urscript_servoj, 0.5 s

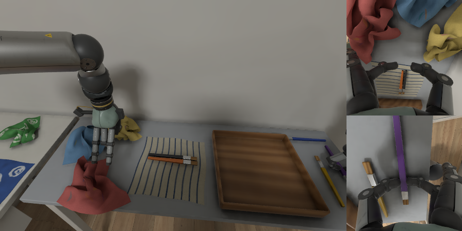R joints 116 61 -138 73 -69 19 -166, 526 -570 0, 0 0 -100, -8 -100 0, 10, tips 0 -16 128, 23 85 142, 0 11 130, -23 91 139. L joints 123 42 -120 108 -76 20 -29, 512 245 107, 0 1 -100, 100 -2 0, 24, tips 0 22 129, 23 -101 131, 0 -20 130, -23 -102 129. Torso joints 616. Base. Camera 139 7 551, 75 7 -65, 9 -100 0
servoj([2.0225, 1.0631, -2.4085, 1.2654, -1.2102, 0.3351, -2.8908]) # right
rq_move(236) # right
set_thumb([0.000, -0.016, 0.128]) # right
set_index([0.023, 0.085, 0.142]) # right
set_middle([0.000, 0.011, 0.130]) # right
set_ring([-0.023, 0.091, 0.139]) # right
servoj([2.1476, 0.7280, -2.1016, 1.8886, -1.3257, 0.3539, -0.4979]) # left
rq_move(206) # left
set_thumb([0.000, 0.022, 0.129]) # left
set_index([0.023, -0.101, 0.131]) # left
set_middle([0.000, -0.020, 0.130]) # left
set_ring([-0.023, -0.102, 0.129]) # left
set_torso([0.616])
set_base([0.000, 0.000, 0.0000])

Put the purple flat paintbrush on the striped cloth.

servoj([2.0410, 1.0652, -2.4072, 1.2701, -1.2298, 0.3351, -2.8944]) # right
rq_move(255) # right
set_thumb([0.000, -0.013, 0.127]) # right
set_index([0.023, 0.083, 0.143]) # right
set_middle([0.000, 0.006, 0.128]) # right
servoj([2.1482, 0.7286, -2.1015, 1.8895, -1.3259, 0.3539, -0.4976]) # left
set_index([0.023, -0.103, 0.128]) # left
set_base([0.000, 0.000, 0.0001])
